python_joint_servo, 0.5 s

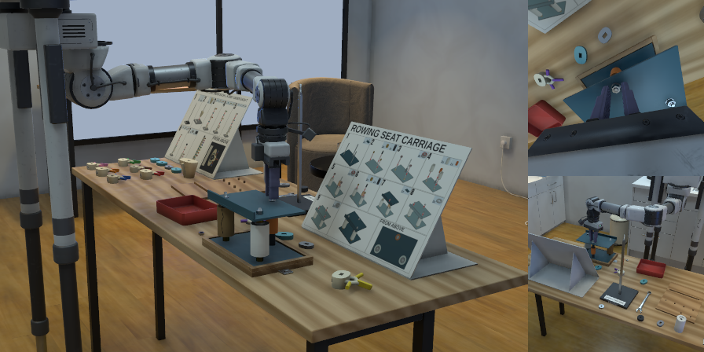R joints 4 94 93 104 87 87 -92, 524 -411 142, 0 1 -100, -26 -97 -1, 20. Torso joints 603. Base. Camera -299 -1731 539, 51 83 -23, 85 -52 0
arm.servo_j([0.065, 1.640, 1.620, 1.807, 1.512, 1.514, -1.608])
arm.gripper.move(0.020)
torso.move(0.603)
base.move(0.000, 0.000, 0.000)

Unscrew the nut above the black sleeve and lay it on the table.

arm.servo_j([0.067, 1.631, 1.613, 1.806, 1.521, 1.525, -0.394])
